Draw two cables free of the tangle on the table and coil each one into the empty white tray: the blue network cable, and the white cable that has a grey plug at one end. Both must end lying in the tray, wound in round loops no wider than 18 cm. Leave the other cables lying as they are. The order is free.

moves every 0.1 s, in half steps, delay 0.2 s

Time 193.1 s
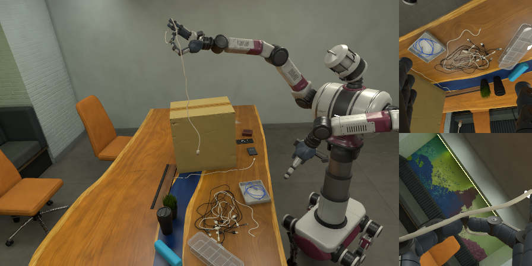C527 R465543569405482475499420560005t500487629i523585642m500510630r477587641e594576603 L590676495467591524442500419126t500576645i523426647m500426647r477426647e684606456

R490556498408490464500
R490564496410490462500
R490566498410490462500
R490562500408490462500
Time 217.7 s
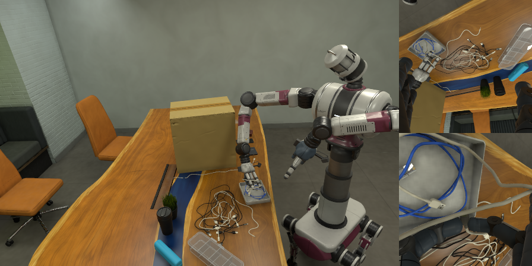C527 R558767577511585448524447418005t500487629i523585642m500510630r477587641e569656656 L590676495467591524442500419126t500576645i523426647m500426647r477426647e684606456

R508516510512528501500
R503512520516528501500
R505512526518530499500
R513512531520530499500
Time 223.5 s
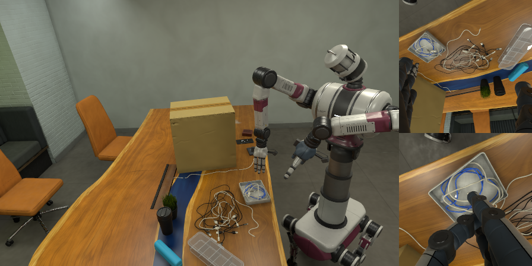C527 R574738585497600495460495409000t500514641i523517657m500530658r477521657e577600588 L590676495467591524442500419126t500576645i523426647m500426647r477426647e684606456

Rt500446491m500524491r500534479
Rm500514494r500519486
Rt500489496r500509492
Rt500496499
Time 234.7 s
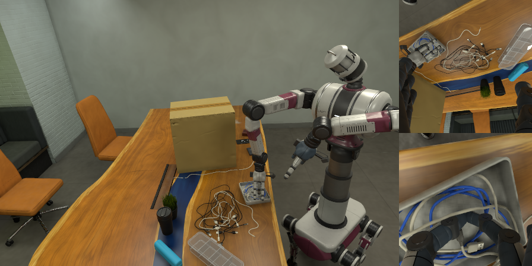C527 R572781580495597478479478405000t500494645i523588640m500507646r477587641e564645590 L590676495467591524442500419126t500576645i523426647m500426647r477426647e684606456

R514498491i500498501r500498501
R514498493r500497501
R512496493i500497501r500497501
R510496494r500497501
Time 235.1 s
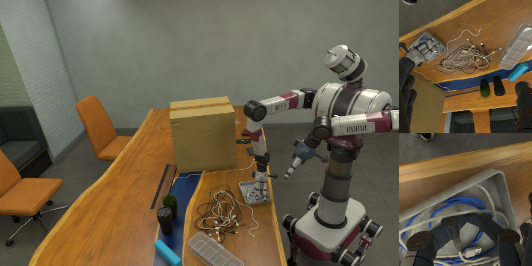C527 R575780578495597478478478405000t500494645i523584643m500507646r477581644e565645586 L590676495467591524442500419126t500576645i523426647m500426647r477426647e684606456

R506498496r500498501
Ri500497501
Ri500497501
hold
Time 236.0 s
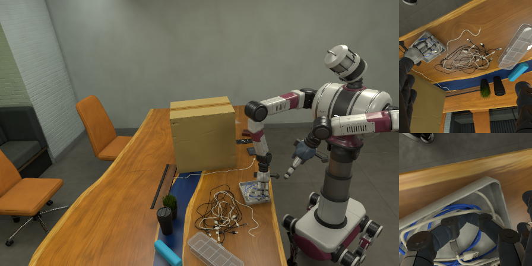C527 R577779577495597478479478405000t500494645i523578645m500507646r477577645e566645584 L590676495467591524442500419126t500576645i523426647m500426647r477426647e684606456

R478488507500494500500
R474480505500492500500
R472468503500492500500
R474460501502490500500
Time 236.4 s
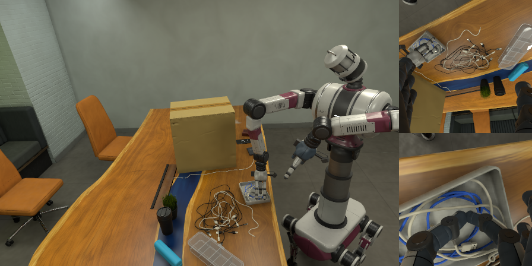C527 R573777578496597478482478404000t500494645i523578645m500507646r477577645e564642588 L590676495467591524442500419126t500576645i523426647m500426647r477426647e684606456

R468460497504488500500
R458468492504488500500
R449478486504486500500
R439488481504486500500t500504498i500498501m500494497r500498500
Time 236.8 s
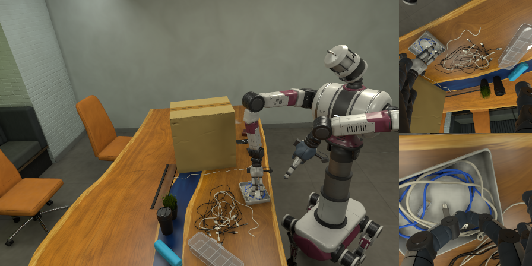C527 R566769578498598479490479403000t500494645i523578645m500507646r477577645e563634592 L590676495467591524442500419126t500576645i523426647m500426647r477426647e684606456

R433494479504484500500t500502499i500504498m500496499r500504498
R431496477504484500500i500508496r500509496
R439496481504486500500i500510495r500511495
R453498486504490500500i500509496m500496498r500509495
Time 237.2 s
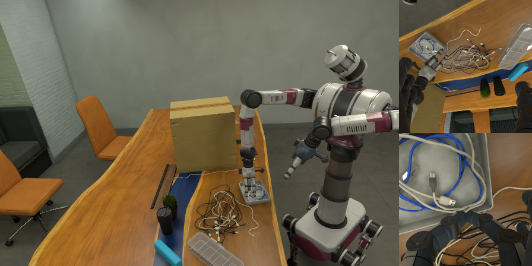C527 R553767574500598482501482402000t500493645i523578645m500507647r477578645e562632600 L590676495467591524442500419126t500576645i523426647m500426647r477426647e684606456

R472498493i500506497
Rr500504497
R498500498i500502499
hold
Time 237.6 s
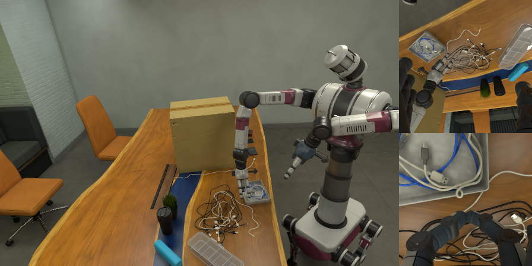C527 R544766572501599485507485401000t500493645i523589640m500507646r477588640e560635606 L590676495467591524442500419126t500576645i523426647m500426647r477426647e684606456

Ri500501499
R500506500500498500500i500501499
R500516500m500497498
R500530500500496500500i500500499
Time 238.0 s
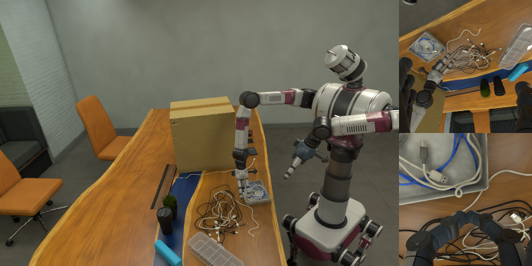C527 R544767571501599484507484401000t500493645i523590639m500507646r477590638e560635606 L590676495467591524442500419126t500576645i523426647m500426647r477426647e684606456

R500540500500494500500t500502498
R502540500
R506530500500498500500t500502499i500501500
R510516500t500502499
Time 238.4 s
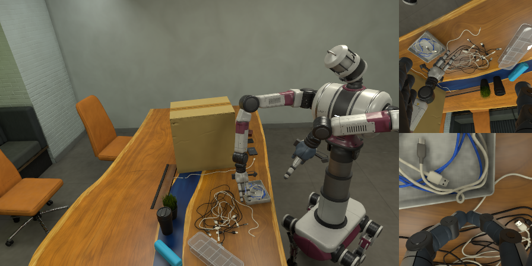C527 R544772571502599485510485402000t500493645i523590638m500508646r477590638e560641606 L590676495467591524442500419126t500576645i523426647m500426647r477426647e684606456

R514506503
R516502503m500496499
R516502503t500506498i500498501m500491497r500500501
R514502503t500507497i500495503m500489495r500495503
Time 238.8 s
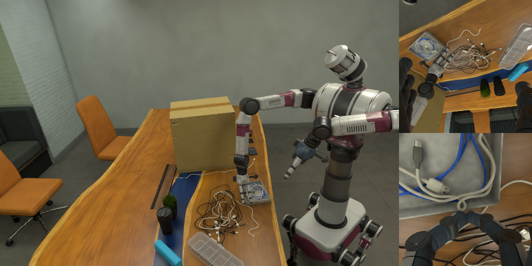C527 R546777572502599485511485402000t500493644i523591638m500507646r477590638e560645604 L590676495467591524442500419126t500576645i523426647m500426647r477426647e684606456

R514502503i500493504r500493504
R514502503t500507497i500493504r500495503
R514504505i500493504m500490496r500494503
R514506505498498500500i500493503m500489496r500494503
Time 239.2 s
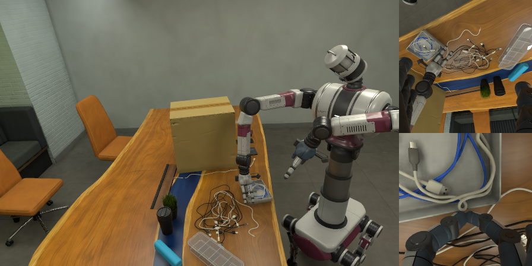C527 R549777572502599485511484402000t500494644i523586641m500506646r477585641e560644602 L590676495467591524442500419126t500576645i523426647m500426647r477426647e684606456

R514510503r500495502
R514512505498500500500t500507498i500496502r500496502
R514508505m500489495
R516504505498500500500r500498501
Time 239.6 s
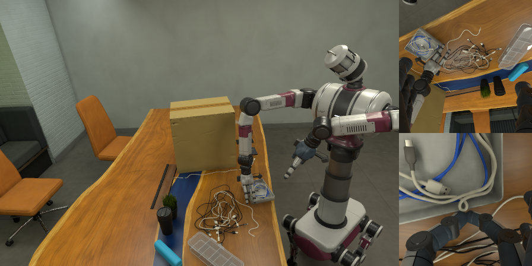C527 R552778573502599484511483402000t500494644i523579644m500507646r477580644e560644601 L590676495467591524442500419126t500576645i523426647m500426647r477426647e684606456

R516500505496500500500
R516488509496502498500
R516470511494506498500t500502498i500501499m500496498r500501499
R516456511494508500500i500506497r500506497
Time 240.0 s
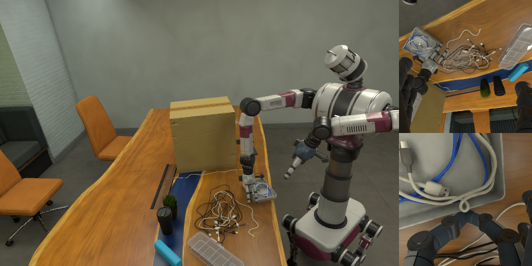C527 R555779574502598482511482402000t500494645i523578645m500507646r477578645e561644600 L590676495467591524442500419126t500576645i523426647m500426647r477426647e684606456

R517448513494510500500i500509495m500496498r500509496
R514454511496508500500t500502499i500510495m500496498r500509495
R510466508496506500500i500507496r500507496
R506480504498504498500i500505497
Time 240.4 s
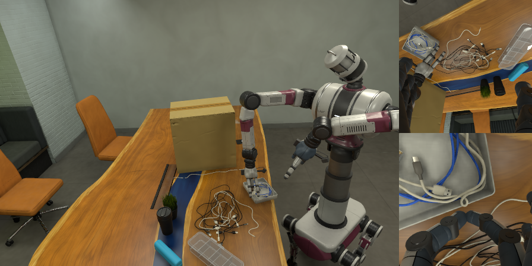C527 R559769576501597477505477403000t500493644i523584642m500507646r477584642e561635603 L590676495467591524442500419126t500576645i523426647m500426647r477426647e684606456

R502490502r500503498
R500498500500500500500t500502499i500502499r500502499
hold
Rm500497499
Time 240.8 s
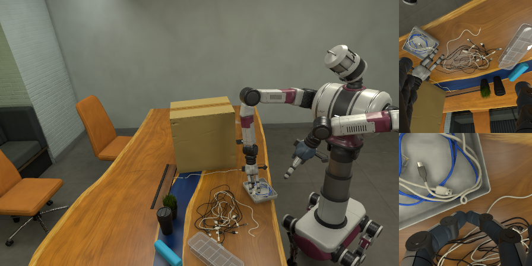C527 R560765577501597476502476403000t500493644i523590639m500507646r477589639e561630605 L590676495467591524442500419126t500576645i523426647m500426647r477426647e684606456

R502506498502496500500
R504514492504490500500
R507524486508480500500
R511532480510472502500
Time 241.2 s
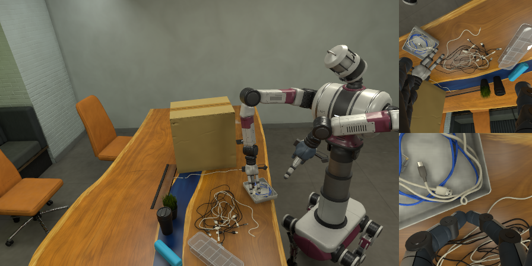C527 R560766577501597477505477403000t500493644i523591638m500507646r477590638e561631604 L590676495467591524442500419126t500576645i523426647m500426647r477426647e684606456

R509534480510474502500
R507528486508482500500
R504524494504490500500
R500522500
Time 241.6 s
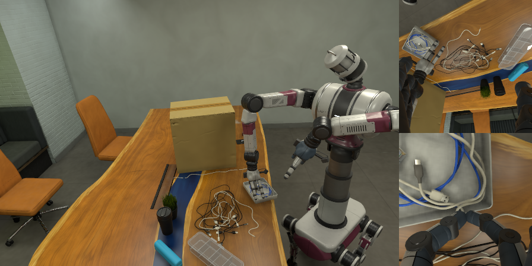C527 R562773573504599484522483404000t500493644i523591638m500507646r477590638e562636595 L590676495467591524442500419126t500576645i523426647m500426647r477426647e684606456

R498518500500498500500
R500518500500498500500t500505497i500499500m500491496
R498516498t500507497i500495503m500489495r500495503
R494516496i500493504r500494504
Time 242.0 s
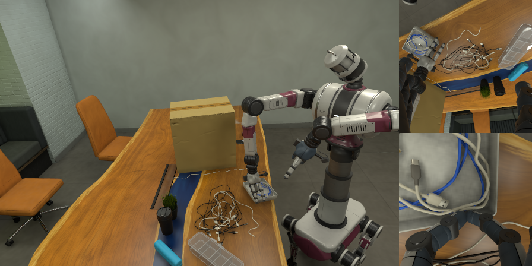C527 R562777573504599485525485404000t500493644i523590638m500507646r477590638e562641593 L590676495467591524442500419126t500576645i523426647m500426647r477426647e684606456

R492510494i500493504r500493504
R486504491i500493504r500494503
R485500487i500494503
R485500487t500507498i500495502m500489496r500496502
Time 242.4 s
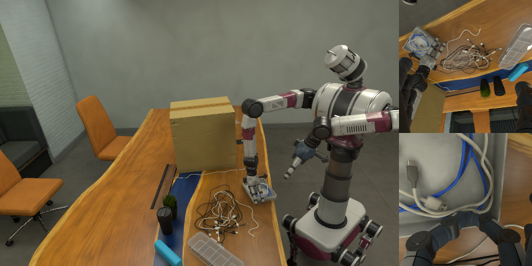C527 R561780572504599485526484405000t500494644i523584642m500506646r477584642e562644594 L590676495467591524442500419126t500576645i523426647m500426647r477426647e684606456

R483500487r500496502
R483500487m500489495
R483500487
R485500487
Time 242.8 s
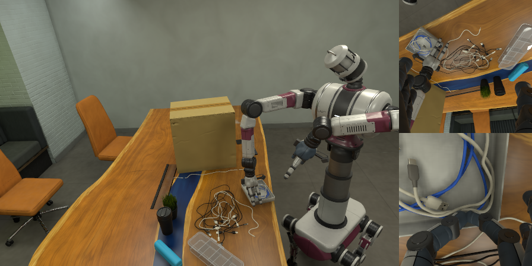C527 R557780569504599485526484405000t500494644i523578645m500507647r477580644e562645596 L590676495467591524442500419126t500576645i523426647m500426647r477426647e684606456

R492500492
R504500496
R512500503
R514496505
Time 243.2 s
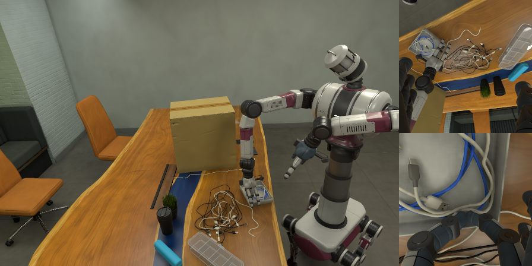C527 R555780567504599485525484405000t500494645i523578645m500507647r477578645e561646597 L590676495467591524442500419126t500576645i523426647m500426647r477426647e684606456

R514490505498500500500
R512484503
R514476509496500500500
R515462517496502498500
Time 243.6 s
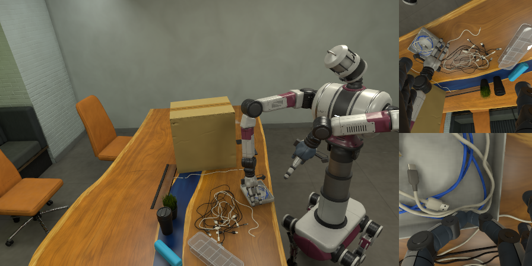C527 R558778568504599484525484405000t500494645i523578645m500507647r477578645e562644595 L590676495467591524442500419126t500576645i523426647m500426647r477426647e684606456

R519452523496502498500
R519448525496502498500t500507497r500499500
R517452523498504498500
R513464519498504500500
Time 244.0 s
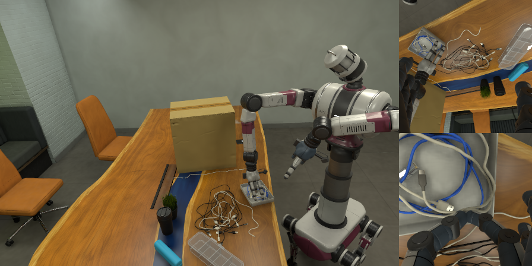C527 R562770571505598481524481405000t500494645i523578645m500507647r477578645e562636597 L590676495467591524442500419126t500576645i523426647m500426647r477426647e684606456

R507478512
hold
hold
Rt500503499i500501500m500495498r500502499
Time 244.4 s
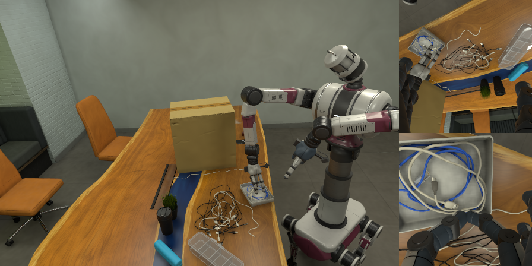C527 R564763575504598480522479405000t500494645i523578645m500507647r477577645e562628600 L590676495467591524442500419126t500576645i523426647m500426647r477426647e684606456

Rt500502499i500506498m500496498r500506497
R502500500t500494502i500508496m500503501r500508496
Rt500469508i500513492m500525506r500512493
R500500500t500445505i500517489m500548505r500518489
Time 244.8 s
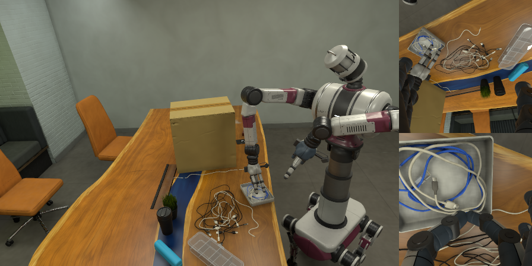C527 R564763575504598480522479405000t500494645i523581644m500508647r477580644e562627600 L590676495467591524442500419126t500576645i523426647m500426647r477426647e684606456

Rt500443501i500516489m500556501r500515490
Ri500512491r500511492
Rt500473493m500528493r500506495
Rt500483494m500514495
